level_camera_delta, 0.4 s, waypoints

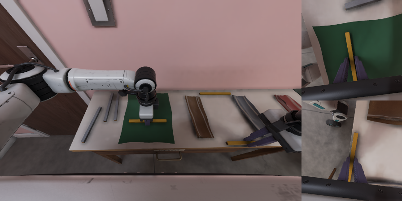R 430 454 125, 0 100 -1, -2 1 100, 14. L -16 456 230, 0 100 0, 0 0 100, 22. Base. Head 0 52. Camera 1272, 0 79 61, 100 0 0

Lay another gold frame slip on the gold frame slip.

R499492501500500500496 L499493500500500500540 B500500500
